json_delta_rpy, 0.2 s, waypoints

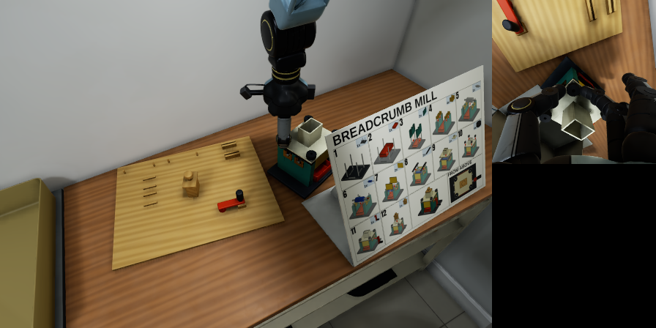R 688 6 145, 5 -3 -100, 83 -56 6, 25, tips 0 -27 175, 30 94 176, 0 21 178, -30 102 173. Base. Camera 220 311 653, 62 -25 -74, -45 -89 -8

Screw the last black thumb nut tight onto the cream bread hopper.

{"arm": {"position": {"x": -1.4, "y": 0.8, "z": 1.9}, "rotation": {"roll": 0.0, "pitch": 0.3, "yaw": 8.6}, "grip": 0.15, "thumb": {"thumb_x": 0.0, "thumb_y": 1.5, "thumb_z": 0.0}, "index": {"index_x": 0.0, "index_y": 0.5, "index_z": 0.3}, "middle": {"middle_x": 0.0, "middle_y": -0.1, "middle_z": -0.3}, "ring": {"ring_x": 0.0, "ring_y": -0.4, "ring_z": 0.2}}}
